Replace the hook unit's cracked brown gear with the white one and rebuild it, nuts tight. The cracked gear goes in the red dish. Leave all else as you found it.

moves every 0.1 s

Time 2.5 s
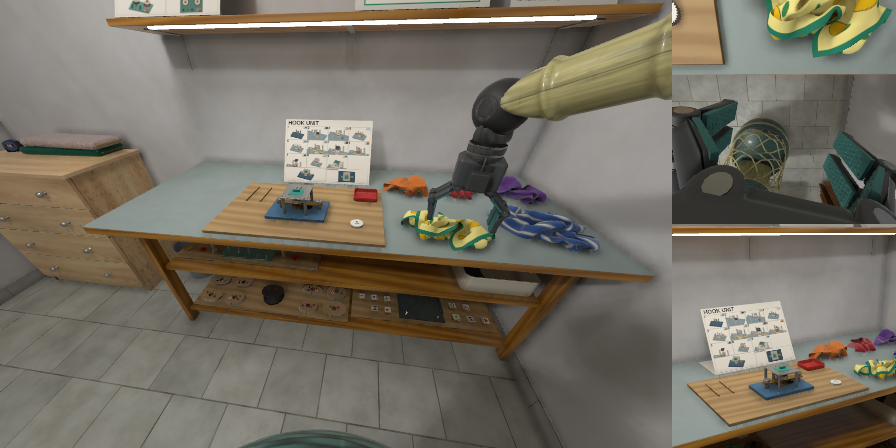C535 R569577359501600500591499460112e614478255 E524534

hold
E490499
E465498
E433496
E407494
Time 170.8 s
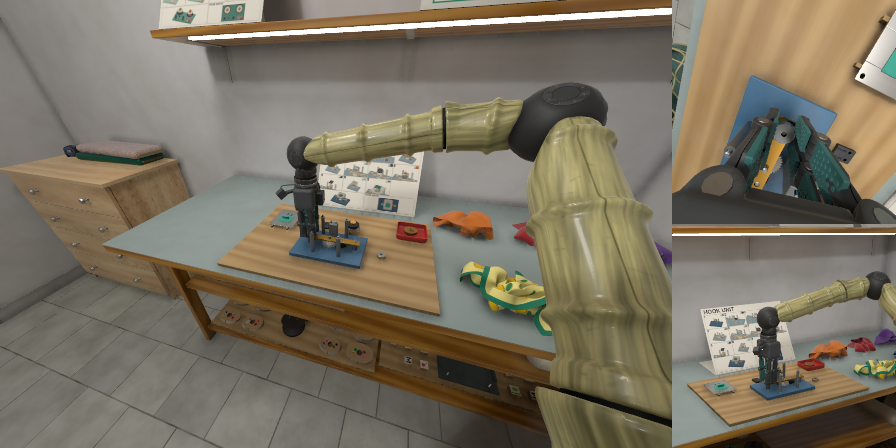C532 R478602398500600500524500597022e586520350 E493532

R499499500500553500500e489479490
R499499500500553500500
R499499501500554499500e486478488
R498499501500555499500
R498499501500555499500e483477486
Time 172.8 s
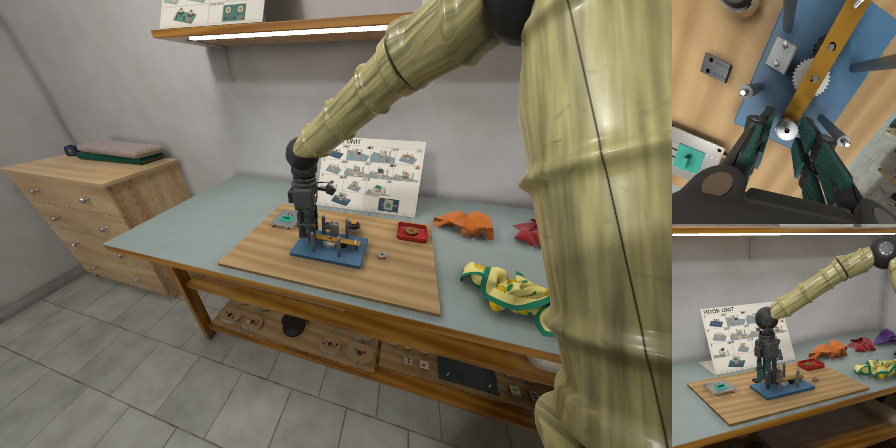C532 R478603398501600500492500400032e548484323 E493532

R502500499500441501500
R500500499500442501500e538522523
R499500499500442500500
R501500499500442500500e532525522
R500500499499442500500
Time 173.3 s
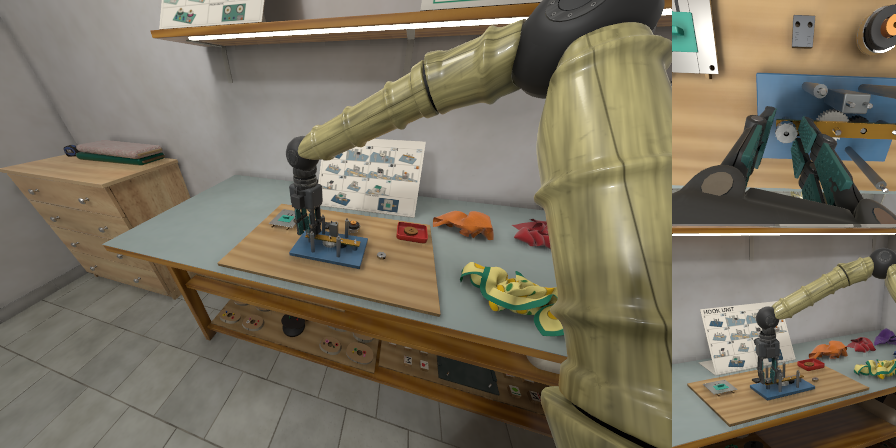C532 R478603398500600500591500460033e568495335 E493532

R501501500499443501500e526526519
R500501499500444501500e524526517
R500500499500445500500
R500500500500444500500e517524515
R499500500500445500500e518525515
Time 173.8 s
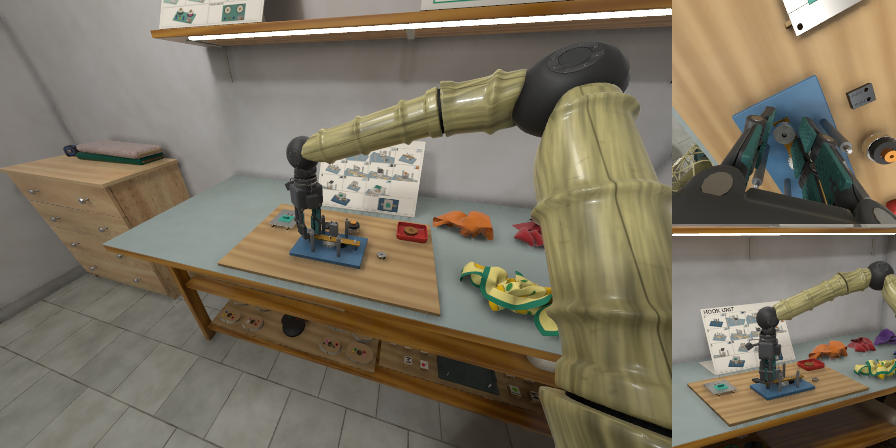C532 R478602398501600500579500561032e580509344 E493532

R500501500500445500500
R500500499500446500500e513522511
R500500499500446500500
R501500500500447500500e511521510
R500500500500447500500
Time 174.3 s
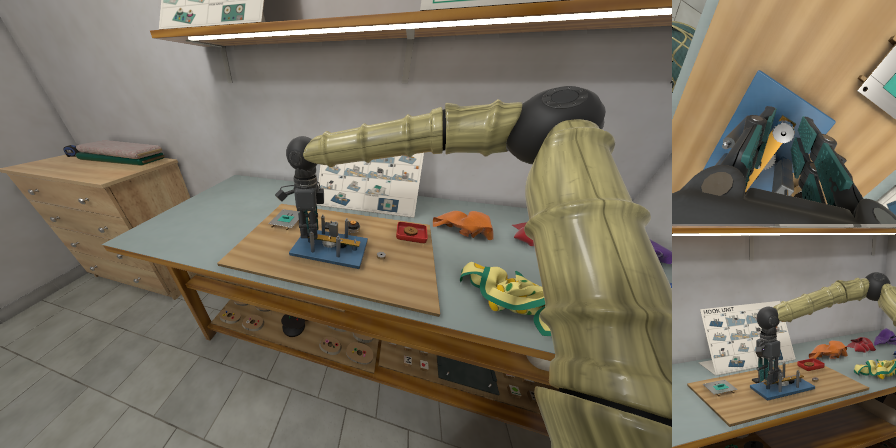C532 R478602398501600501488499599032e587521351 E493532

R499501499500447500500e508520509
R500500499500447500500
R501500500500447500500e506519508
R500500500500447500500
R499501500500447500500e504517507
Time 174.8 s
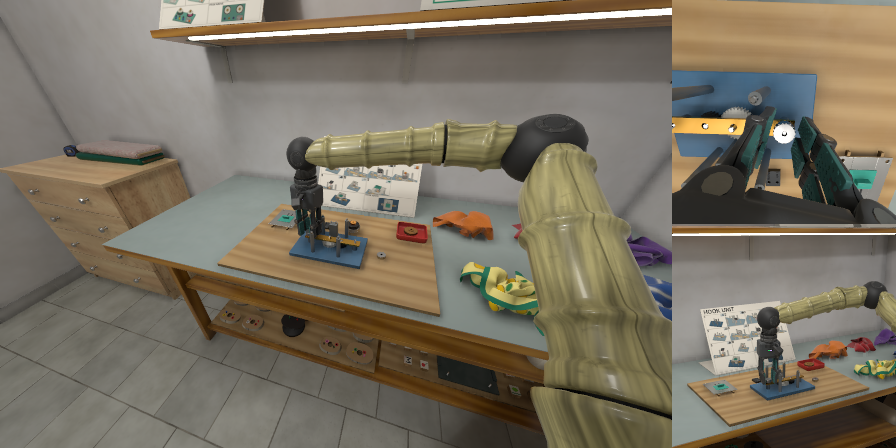C532 R478603398500600501409500542032e590531355 E493532

R499500500500448499500
R500500500500449499500e503516506
R500500499500449500500
R500500499499449500500e503515505
R500499500500461499500
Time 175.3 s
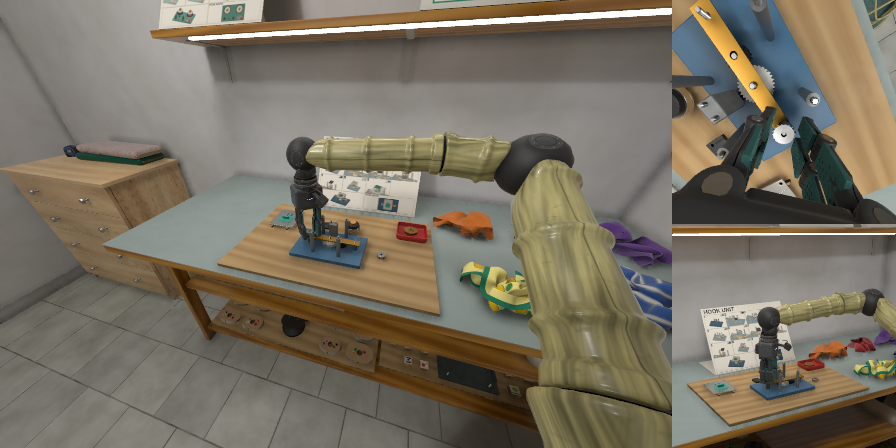C532 R478602398500600501413501450032e592539358 E493532

R500500500500481499500
hold
hold
hold
R499499500500522501486e500497499
R499499501500544501500
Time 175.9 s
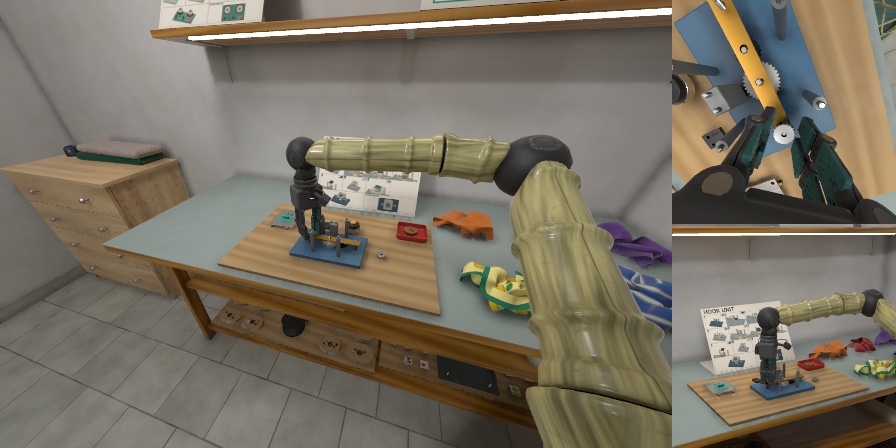C532 R478602398501600501416501446032e592540358 E493532

R500500501500551500500e497487496
R500500500500551500500
R500500500500551500500e497486494
R500500500501552500495
R499500500500553500500e495484494
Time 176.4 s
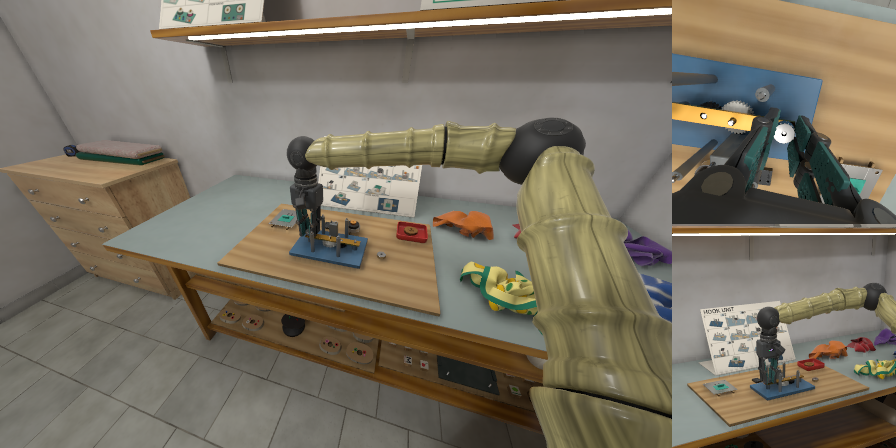C532 R478602398500600501412500548022e590531355 E493532

R499500500500553500500
R499500501500553500500e493483493
R499500501500553499500
R499500501500553499500e492481492
R499500501500553500500
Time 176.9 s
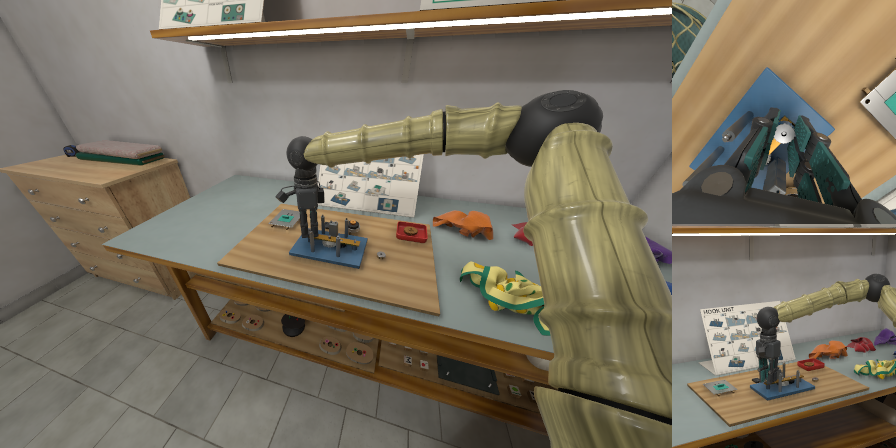C532 R478602398500600500484500599022e587522351 E493532

R499500501500554500500e491480491
R499500501500553499500
R499500501500553499500e487479489
R498500501501554499500
R498500501501555500500e485478487
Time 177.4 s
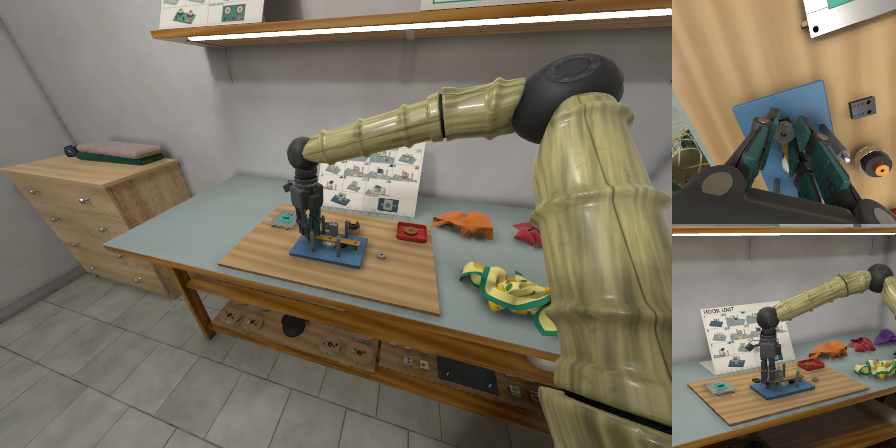C532 R478603398500600499582500557022e580510345 E493532

R498500501500555499500
R498500501500555499500e480476485
R498500501501556499500
R498500501501557499500e475475482
R498500501500558499500
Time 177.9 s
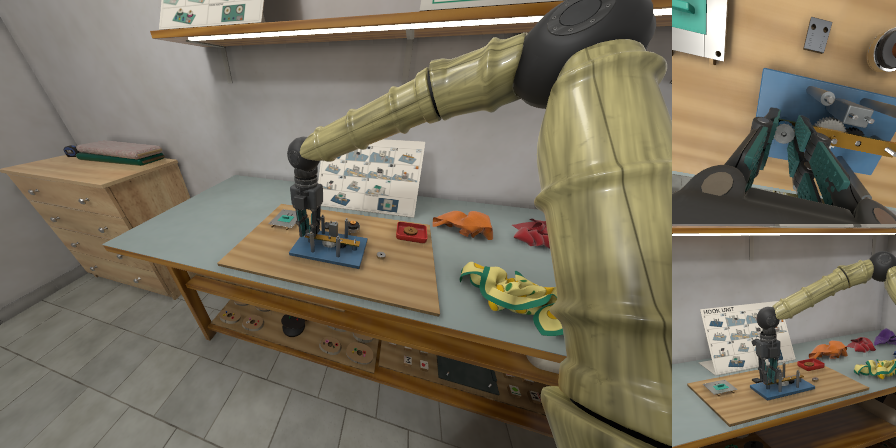C532 R478603398500600499590500456022e570497337 E493532

R498500502500559499500e468475479
R497500502501559499500e465476479
R497500502501558499500
R497500503501558499500e459479476
R497500503502558499500e457482476
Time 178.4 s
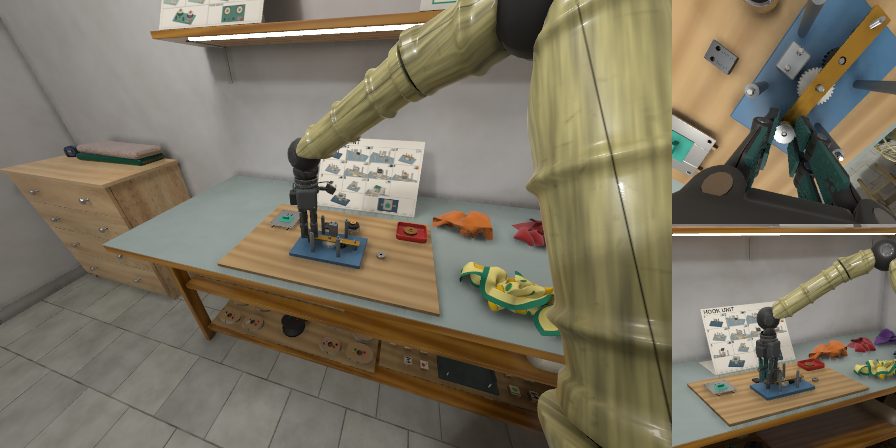C532 R478603398500600499499499400022e552485325 E493532

R496500503502551499500
R496500503502529499500
R497500503502502500510e489497494
R497500503501473501500e513504507
R498500501500452501500
